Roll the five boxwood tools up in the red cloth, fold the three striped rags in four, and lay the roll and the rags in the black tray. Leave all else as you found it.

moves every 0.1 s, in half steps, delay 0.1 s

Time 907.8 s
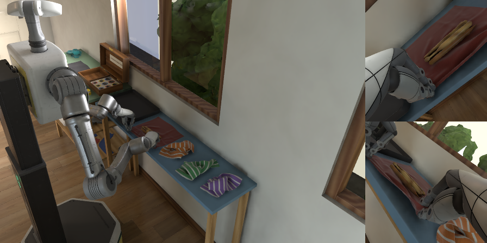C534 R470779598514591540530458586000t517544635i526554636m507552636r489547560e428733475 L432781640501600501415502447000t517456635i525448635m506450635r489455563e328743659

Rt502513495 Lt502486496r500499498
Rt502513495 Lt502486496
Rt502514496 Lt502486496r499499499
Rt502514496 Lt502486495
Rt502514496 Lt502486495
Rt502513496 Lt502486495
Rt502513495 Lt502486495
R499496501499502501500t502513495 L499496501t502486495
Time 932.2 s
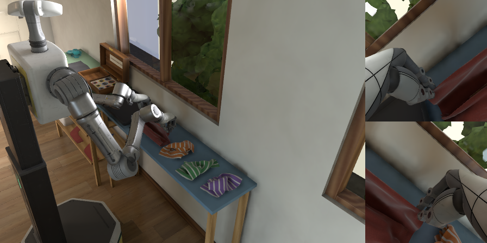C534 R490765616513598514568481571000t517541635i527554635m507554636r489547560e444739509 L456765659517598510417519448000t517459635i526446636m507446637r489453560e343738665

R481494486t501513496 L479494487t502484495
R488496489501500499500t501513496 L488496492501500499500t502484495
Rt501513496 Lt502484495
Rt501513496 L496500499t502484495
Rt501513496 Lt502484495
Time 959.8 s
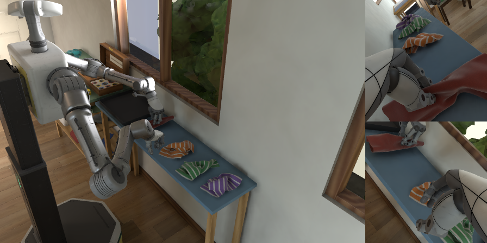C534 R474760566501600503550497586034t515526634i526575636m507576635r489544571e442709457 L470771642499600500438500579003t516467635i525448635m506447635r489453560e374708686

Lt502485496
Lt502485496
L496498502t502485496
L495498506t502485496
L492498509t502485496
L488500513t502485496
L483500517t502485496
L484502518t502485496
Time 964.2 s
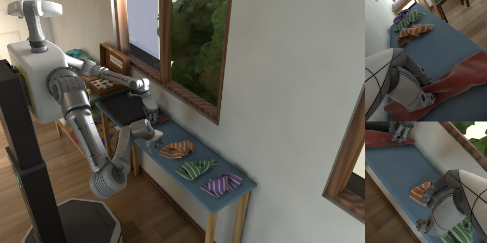C534 R474760566501600503550497586034t515526634i526575636m507576635r489544571e442709457 L462778653499600500438500579013t516467634i527440637m507437635r489456567e364709690

Lt499506500i499487499
Li500495499
Li500499499
hold
hold
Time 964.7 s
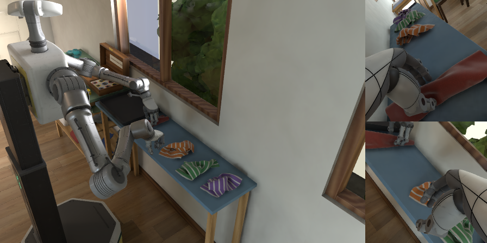C534 R474760566501600503550497586034t515526634i526575636m507576635r489544571e442709457 L462778653499600500438500579036t514475634i526423635m507423635r489456571e364709690

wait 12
L497496500
L497492500
L497486500
L497482500
L497478500
L497476500
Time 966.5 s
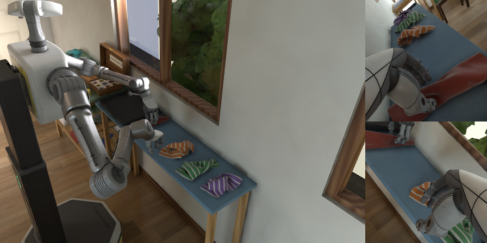C534 R474760566501600503550497586034t515526634i526575636m507576635r489544571e442709457 L462775653499600500438500579036t514475634i526423635m507423635r489456571e364708691

L499468501
L499460501
L497452500
L497450500
L497458500
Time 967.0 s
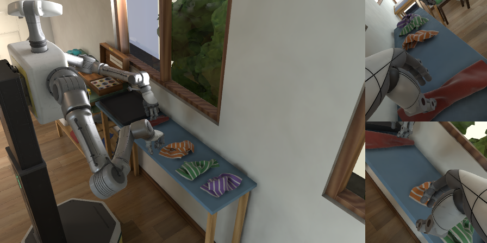C534 R474760566501600503550497586034t515526634i526575636m507576635r489544571e442709457 L462767653500600500438500579036t514475634i526423635m507423635r489456571e364705694

L497470500
L497482500
hold
hold
hold
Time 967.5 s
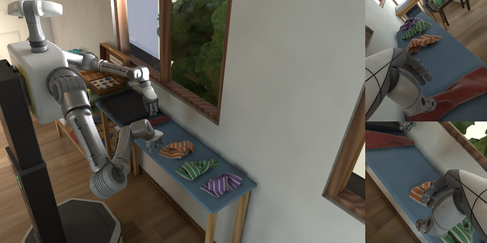C534 R474760566501600503550497586034t515526634i526575636m507576635r489544571e442709457 L462760653499600500438500579036t514475634i526423635m507423635r489456571e364702695

B500497500
B500488500
B500475500
L502498494 B500461500
B500451500
B500443500
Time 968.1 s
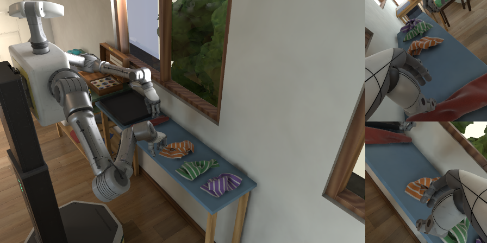C534 R479760560502600502550497586034t515526634i526575636m507576635r489544571e447709449 L467760647500600499438500579036t514475634i526423635m507423635r489456571e369702688

B500439500
B500437500
B500440500
B500446500
B500455500
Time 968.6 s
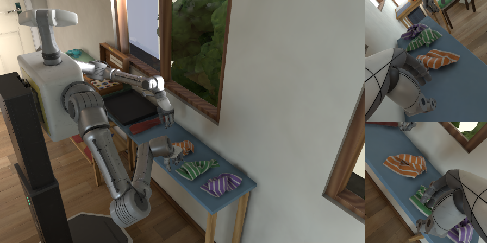C534 R499760534501600503550497586034t515526634i526575636m507576635r489544571e467709425 L487760621499600500438500579036t514475634i526423635m507423635r489456571e389702663

B500465499
B500478499
hold
hold
L497498503t500499500 B500500500
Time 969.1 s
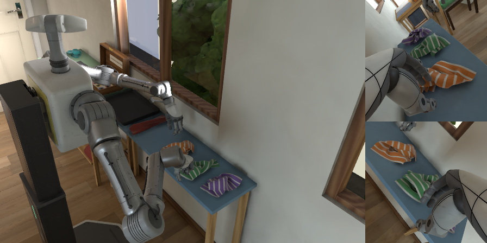C534 R509760521501600503550497586034t515526634i526575636m507576635r489544571e476710412 L497760608499600500438499579036t514475634i526423635m507423635r489456571e398702651

L508498494t500497500i500503500m500503500
L523500483t500495500i500502500m500502500r500500499
L539502474t500499500i500501500m500501500r500501500
L549504472t500499500m500501500r500501500
L558504468i500501500r500500501
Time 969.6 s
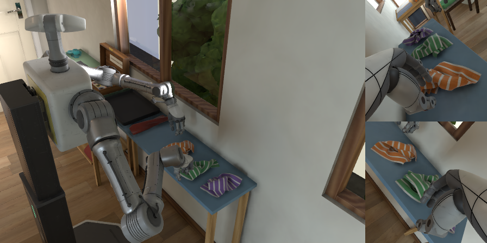C534 R509760521501600503550497586034t515526634i526575636m507576635r489544571e476709412 L501761606499600500439500579030t515472634i526425635m507425635r489457571e403702648

L560504468
L556506470
L551506470
L542512476501504496500
L536520481504510493500
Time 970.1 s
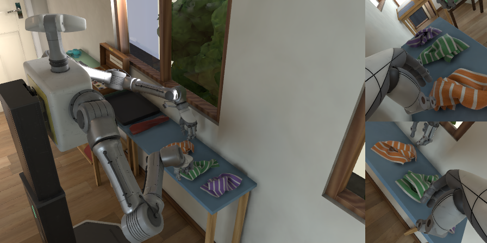C534 R509760521501600503550497586034t515526634i526575636m507576635r489544571e476709412 L517763598499600500439499579030t515472634i526426635m507426635r489457572e419702638

L530530484506516490500
L527534484506520487500
L520536486506518487500
L514534491505514491500
L503530497504508496500
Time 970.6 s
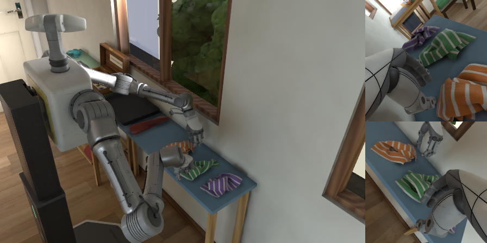C534 R509760521501600503550497586034t515526634i526575636m507576635r489544571e476709412 L526771594507600504450500587029t515472634i526426635m507426635r489457572e427703628

L497524500
L494522500
L494518500
L493516499
L493514499
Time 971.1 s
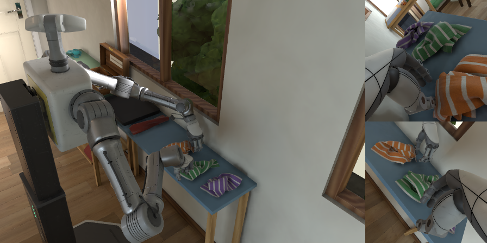C534 R509760521501600503550497586034t515526634i526575636m507576635r489544571e476709412 L526778593509599505453500588029t515472634i526426635m507426635r489457572e428705624

L492512501
L493510502
L494508500
L494506500t500501500
L494508500
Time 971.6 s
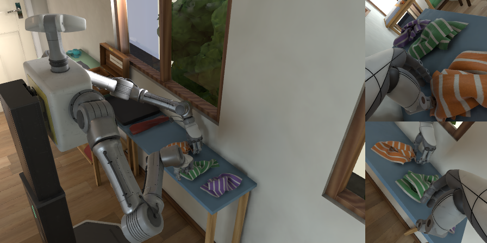C534 R509760521501600503550497586034t515526634i526575636m507576635r489544571e476709412 L525781593509599505453500588029t515471634i526426635m507426635r489457572e428707623

L494508500
hold
hold
L493508502i500501500m500502500
L492508503t500497500i500504500m500505500
L492508506i500504500
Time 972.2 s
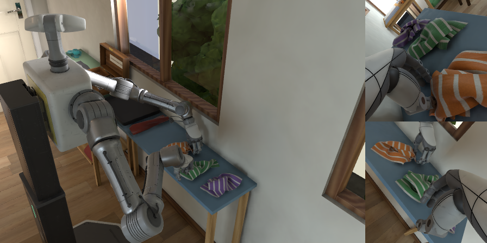C534 R509760521501600503550497586034t515526634i526575636m507576635r489544571e476709412 L525781594509599506453499588028t515471634i526427635m507426635r489457572e428707623

L492508506t500498501i500504500m500505500
L490508505t500498501i500505500m500505500
L490508505t500499501m500505500
L490508505t500498500i500505500m500505500
L492508506t500497500i500505500m500505500
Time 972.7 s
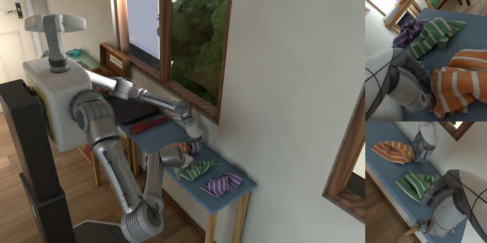C534 R509760521501600503550497586034t515526634i526575636m507576635r489544571e476709412 L525781595509599506453499588016t516466634i526433635m507435635r489457572e427707624

L492508506i500505500m500505500
L492508506i500505500m500505500
Lt500498501i500506500m500505500
Li500506500m500505500
Lt500498501i500507500m500505500
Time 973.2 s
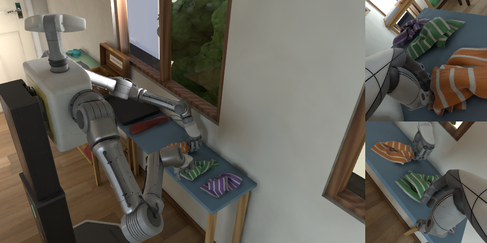C534 R509760521501600503550497586034t515526634i526575636m507576635r489544571e476709412 L524781596509599506453499588004t517461634i526440636m507442635r489457572e427707625

Lt501496501i499507499m500505500
Li499506499
Lt501494500
Lt501492499
Lt501494499i499501500m499503499r500500499
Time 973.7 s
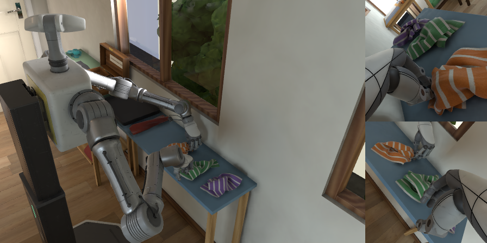C534 R509760521501600503550497586034t515526634i526575636m507576635r489544571e476709412 L524781596509599506453499588000t517459635i526447635m507448636r489457572e426707625

Lt501490497i499504499m499505498r500500498
L494508498t502485495i498507498m499506497r500500497
L494504498t502484494m499506496r500500497
L494498500t502485495r500500497
L496488502t501486495i498505498r500500497
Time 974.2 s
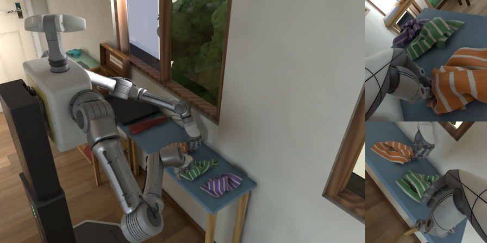C534 R509760521501600503550497586034t515526634i526575636m507576635r489544571e476709412 L524781596509599506453499588000t517456635i525449635m507449635r489457569e426707625

L496478502499500499500t501487495r500500497
L497472500t501486495r500500497
L497470500t501486495r500499497e502484513
L496468502t501486496r500499497
L495466503t501486496r500499497
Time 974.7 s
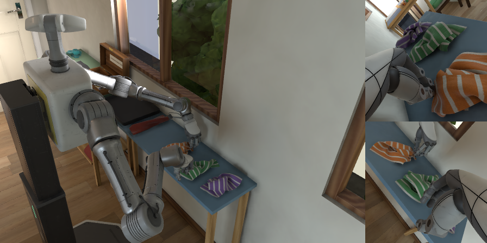C534 R509760521501600503550497586034t515526634i526575636m507576635r489544571e476709412 L524776596509599505453500588000t517456635i525448635m506450635r489456564e425705628

L495466503t502486495r500499498
L495466503t502486495r500499498
L495472503t500498499i500497500m501496500r500500502
L495482503r500501506
Lr500501507
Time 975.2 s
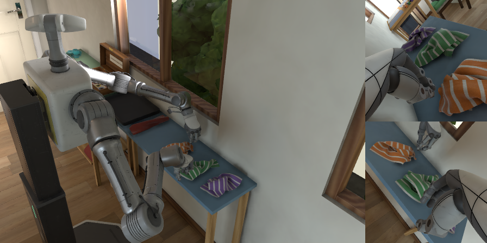C534 R509760521501600503550497586034t515526634i526575636m507576635r489544571e476709412 L523768597509599505453500588000t517457635i525448635m506449635r489455561e424702632

L497496500t501495499i500499500r500501506
Li501498500
Lt501496499m499501500
Li501498500
Lt500498499i501497500m499500500
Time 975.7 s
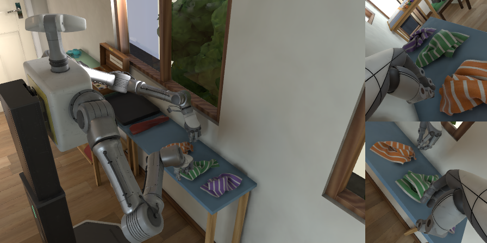C534 R509760521501600503550497586034t515526634i526575636m507576635r489544571e476709412 L523767597509599505453500588000t517457635i525448635m507446635r489456569e424702633

Lr500500501
Lt501497499m501500500
hold
Lt501496499
Lr500500499
Lt501497499
hold
hold
hold
hold
hold
hold
hold
Li501497500
Li501497500
Li501497500
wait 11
Li501496501
hold
hold
Li501497500
Lt501497498i501497500
Li501497500
Li501497500r500500499
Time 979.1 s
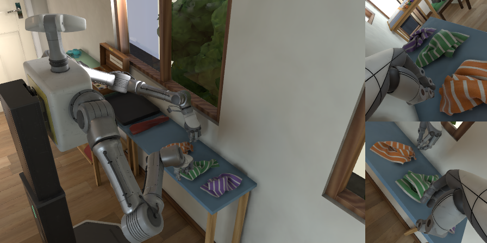C534 R509760521501600503550497586034t515526634i526575636m507576635r489544571e476709412 L523767597509599505453500588000t517457635i526447635m507446635r489456569e424702633

Rt500499500i500501500m500501500 Lt501496499i501495501m499501499
R496498504500502500500 L493492505500498500500t500502500i502490502m500495500
R492498509 L488488508499494501500t498514500i502481501m501483501r500500502
R487498518500506500500 L478480513499488501500t496522500i501475500m500479501r500500503
R482496527500508500500 L470474516499484501500i500481499m500481500
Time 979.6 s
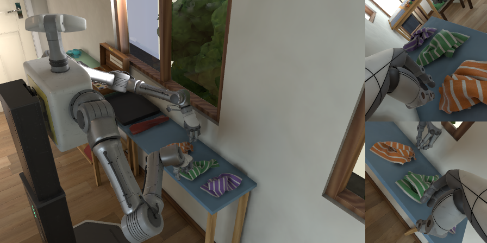C534 R508760522501600503551497586035t514525634i526576636m507577635r489544571e476710413 L521766598509600505450500587012t516464634i527436637m508436635r489456570e423702634

R478496531499512499500 L464470522497480503500i499488499
R475496537499512499500 L462468525496478504500t500503500i499496500
R474496541499514499500 L462470525496476504500i499499499
R473498543499514501500 L460474524497476503500t500499500
R473498546499514501500 L462480522497478503500i500501500
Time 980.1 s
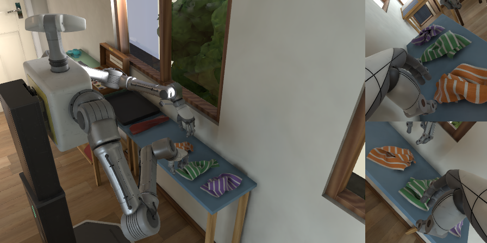C534 R503760532502600502561497579035t514525634i526576636m507577635r489544571e473722423 L512759603505600504435500576042t514479634i526420636m507421635r489456571e412702643

R473498546497514500500 L464482522496480504500
R472500550499516499500 L463484523496480504500t500499500i500501500
R472502553500518500500 L462484525496478504500
R470504561500520500500 L458484524495478503500
R470504570500520500500 L459484525495478503500
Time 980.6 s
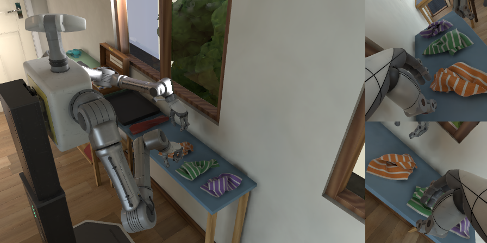C534 R496760544501600501572499569035t514525634i526576636m507577635r489544571e469736440 L503754609501600501421500561040t514477634i526421635m507421635r489456571e400704649

R468508576499522501500e484542606 L458486527495476503500
R469510577499524501500e482534607 L458486527495476503500
R471510578500524500500 L456486525495476503500
R472512577499522499500 L455486527493476505500e451498516
R473514572499522499500 L456486525492474503500e451498516
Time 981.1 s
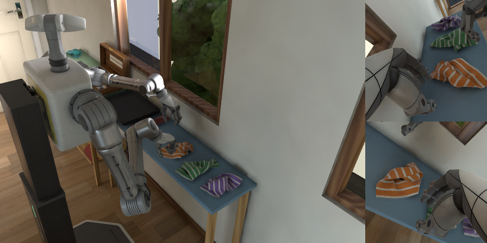C534 R488763564500600500585500553035t514525634i526576636m507577635r489544571e463746467 L492751616499600496410501543040t514477634i526421635m507421635r489456571e387706653

R476514567500520500500 L459488525493476502500e453502511
R481514558501518499500 L460492524495476503500
R484516548501516499500 L460490524493476505500
R487518539500514500500 L460492521492476503500
R489522533501514501500 L462492522493476502500
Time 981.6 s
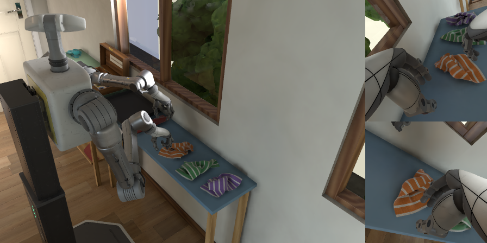C534 R483768580501600500593499538035t514525634i526576636m507577635r489544571e456749487 L481748623498599488402501521040t514477634i526421635m507421635r489456571e373706656

R492526527501512501500 L466496520493476502500
R494528524501512499500 L469498520493476502500
R495528517501508499500 L467500519492474503500
R496526510500506500500e501498508 L466498520492472501500
R499522504 L466498520490472499500
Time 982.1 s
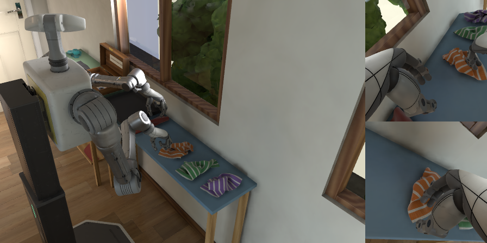C534 R481775587501600500596500528035t514525634i526576636m507577635r489544571e451749495 L472748629500598481400500498040t514477634i526421635m507421635r489456571e361708655

R500518500 L466498520489470498500
R500518497 L467498522489470498500
R500518497 L468500517489470498500
R500516497 L473500516490474499500
R500514497 L475500513491478498500
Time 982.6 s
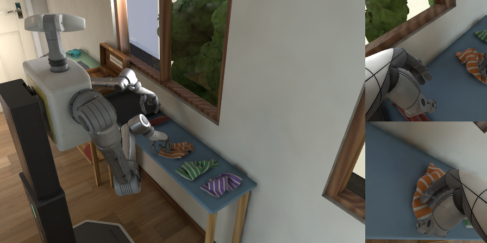C534 R481780588500600499596500527035t514525634i526576636m507577635r489544571e451749495 L464748634509595471404500471040t514477634i526421635m507421635r489456571e348712651

R500510497 L484498509494484498500
R500506497 L488500505496488499500
hold
hold
Ri500501500
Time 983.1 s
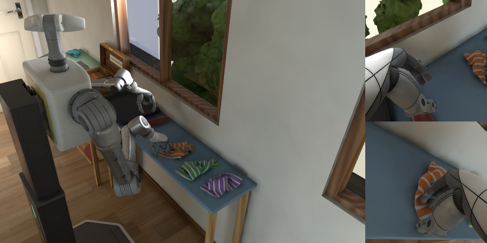C534 R481782588501600500596499527035t514525634i526576635m507576635r489544571e451749494 L460748636514594468408500461040t514477634i526421635m507421635r489456571e342714648

hold
hold
Rm500501501
hold
Rt500500501 L501498496
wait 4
R501504499t501504500i500497500m500497500
R504504498t501506500i500495500m500495500
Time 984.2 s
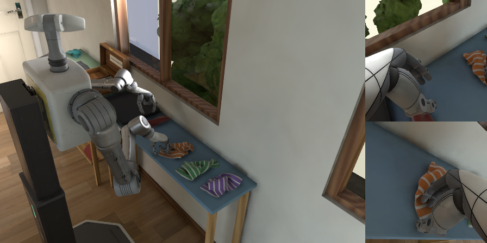C534 R481782588500600500596500527035t514525635i526577635m507576635r489544571e451749494 L461748636513594468408500461040t514477634i526421635m507421635r489456571e343714648

R506504500m500495500
R507504498t501508499i500495500m500495500
R508504499t501508499i500495500m500495500
R508504499501500499500i500495500m500495500
R507504498t501505500i500495500m500495500
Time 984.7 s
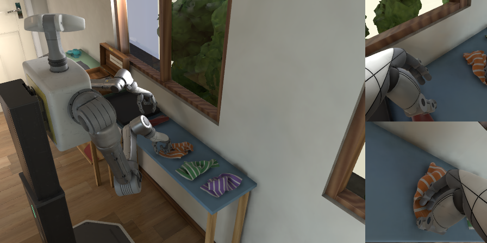C534 R482782588500600500596500528021t515531635i525568635m507568635r489544571e451749495 L461748636513594468408500461040t514477634i526421635m507421635r489456571e343714648

R507504498t501505500i500496500m500495500
R507504498t501506500i500495500m500495500
R508504499t501508499i500495500m500495500
R507504498t502509499i500495500m500495500
Rt502509499i500495500m500495500
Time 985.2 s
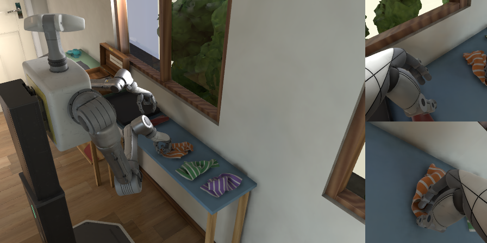C534 R484782589500600500596500528011t516533635i526561635m507560635r489544571e452749495 L461748636514594468408500461040t514477634i526421635m507421635r489456571e343714648

Rt501508499i500495500m500495500
Rt501507500i500495500m500495500
Rt501506500i500495500m500495500
Rt501507500i500495499m500495500
Rt501507498i499496499m500497499
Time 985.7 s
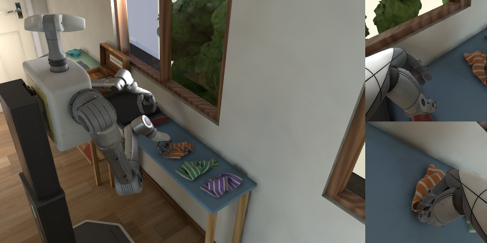C534 R484782589501600500596499528000t517540636i526556636m507555636r489544571e452749495 L461748636514594468408500461040t514477634i526421635m507421635r489456571e343714648

Rt502513496i498493498m499494497r500500498
Rt502518494i497491497m499491496r500500497
Rt502518494r500500497
R500502497t502518494r500500497
R498500496t502518494r500500497
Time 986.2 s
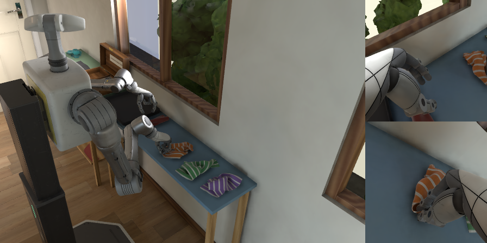C534 R484782589501600500596499528000t517539636i526553635m508554636r489544568e452749495 L461748636514594468408500461040t514477634i526421635m507421635r489456571e343714648

R498494496t502519494r500500497
R500486497t502519494r500501497
R500480497t502519494r500501497
R499476499t502519494r500501497
R499474499t502519494r500501497
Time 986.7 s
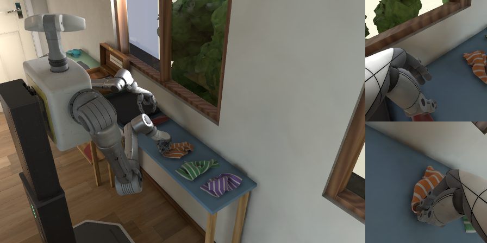C534 R484779589501600500596499528000t516539636i526553635m508554636r489545563e452749496 L461748636513594468408500461040t514477634i526421635m507421635r489456571e343714648

R500474500t502519494
R500472503t502519494r500501498e511496515
R500470506t502519494
R502472504t502519494
R502480504t502519494
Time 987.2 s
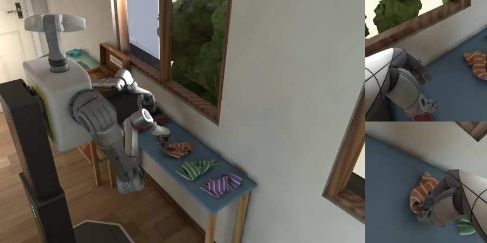C534 R484772590501600500596499528000t516539636i526553635m508554636r489546560e453748498 L461748636513594468408500461040t514477634i526421635m507421635r489456571e343714648

R500488500t502519494
Rt502519494
R500498497t502519494
Rt502519494
Rt502519494
Rt502519494
Rt502519494
R501498496t502519494
Rt502519494
